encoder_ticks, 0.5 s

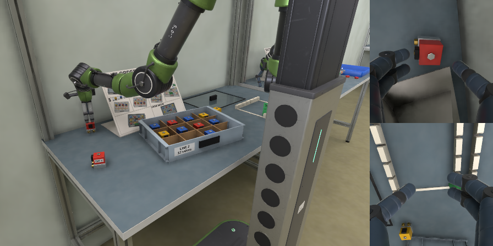R joints 65 -7 121 36 -94 124, 287 -512 152, 0 0 -100, -100 0 0, 44, tips 0 -31 146, 12 30 147, -12 30 147. L joints 17 25 68 34 -55 133, 691 338 83, 15 -5 -99, 93 -34 15, 58, tips 0 38 146, 12 -37 147, -12 -37 146. Torso joints 722. Base. Camera -367 733 512, 66 -63 -41, -69 -73 1
2790,1972,3429,2455,975,3461,44,0,-31,146,12,30,147,-12,30,147,2238,2328,2816,2432,1426,3556,58,0,38,146,12,-37,147,-12,-37,146,722,0,0,2048

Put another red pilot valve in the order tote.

2790,1972,3429,2455,975,3461,43,0,-30,146,12,30,147,-12,29,147,2238,2341,2715,2473,1500,3491,60,0,39,146,12,-38,147,-12,-38,146,722,0,0,2048
